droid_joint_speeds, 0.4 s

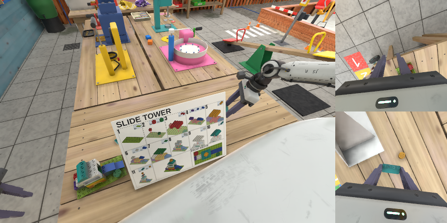R joints 60 92 -86 92 -72 53 -57, 385 -511 91, 22 24 -94, 73 -68 -1, 63. L joints 56 68 -70 112 74 -84 -69, 396 336 104, 0 0 -100, 93 -36 0, 40. Torso joints 385. Base. Head -29 50. Camera 137 -37 610, 56 -31 -77, -48 -88 0

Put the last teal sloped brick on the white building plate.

[0.54, -0.68, -0.06, -0.76, -0.04, 0.52, -0.14, 0.59, 0.00, 0.00, 0.00, 0.00, 0.00, 0.01, 0.00, 0.69, 0.002, 0.000, 0.000, 0.000, 0.00, 0.00]
